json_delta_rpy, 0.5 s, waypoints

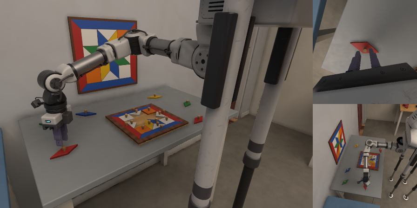R 579 383 56, 1 1 -100, 74 -67 0, 26. Base. Camera -80 493 449, 70 -60 -38, -64 -77 3

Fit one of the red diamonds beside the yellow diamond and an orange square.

{"arm": {"position": {"x": 0.6, "y": -0.1, "z": -28.2}, "rotation": {"roll": 0.3, "pitch": 0.2, "yaw": -0.5}}}
